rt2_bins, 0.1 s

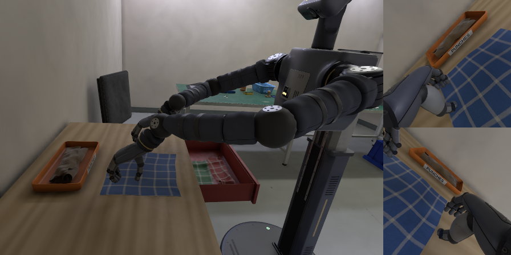R 660 -137 849, 15 1 -99, 99 6 15, 44, tips 15 18 125, 21 76 125, 4 76 125, -12 77 122, -28 79 109. L 708 107 843, 1 0 -100, -98 18 -1, 44, tips 15 -17 125, 21 -76 125, 4 -76 125, -12 -77 121, -27 -79 109. Base. Camera 650 769 1279, -19 -91 -36, -98 17 9

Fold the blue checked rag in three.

0 135 135 124 128 136 126 139 128 128 128 128 128 128 128 128 128 128 128 128 128 128 128 128 128 126 128 128 128 138 128 128 128 128 128 128 128 128 128 128 128 128 128 128 128 128 128 128
